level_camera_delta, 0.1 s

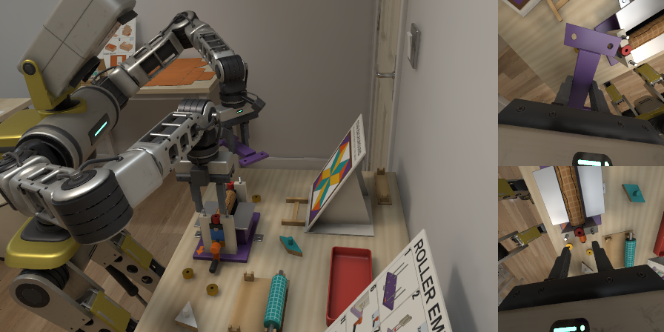R -124 500 732, 0 100 0, 98 1 -19, 41. L -69 492 988, 0 100 0, -83 0 -56, 31. Base. Camera 1456, -4 49 87, 100 8 0

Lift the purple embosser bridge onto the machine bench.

R501501501500501499500 L509519545500468500490 B500500500
